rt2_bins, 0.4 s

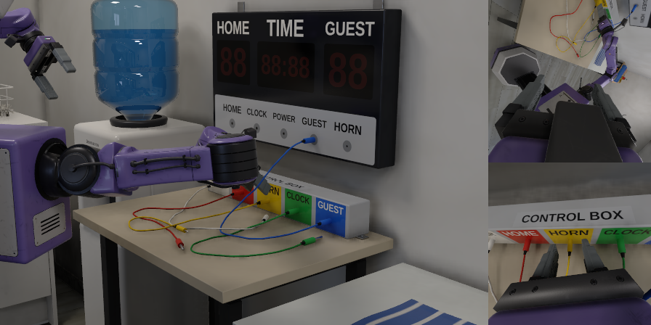R 556 -452 880, 69 -32 -64, -41 -91 0, 46. L 464 61 1150, -22 -67 -71, -19 -69 70, 94. Camera -1030 -910 1305, 93 29 -21, 30 -95 0

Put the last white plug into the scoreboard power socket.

0 113 114 124 128 129 184 130 128 128 128 128 128 128 0
